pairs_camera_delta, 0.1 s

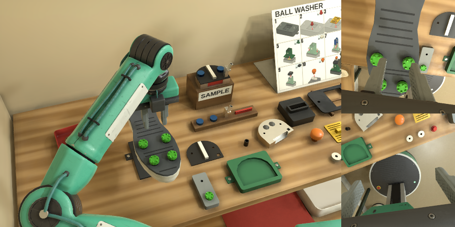R 466 -125 864, 0 69 72, 99 -9 9, 110. L -39 20 919, 1 69 72, 96 -21 20, 36. Base. Camera 934, 0 -69 -72

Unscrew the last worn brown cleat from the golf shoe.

R: position x=+0 y=+0 z=+0 rotation rx=+0.1 ry=-0.1 rz=+0.1 | L: position x=-28 y=-30 z=+31 rotation rx=+0.4 ry=+2.1 rz=+2.8 | base forward=+0 left=+0 turn_left=+0.0
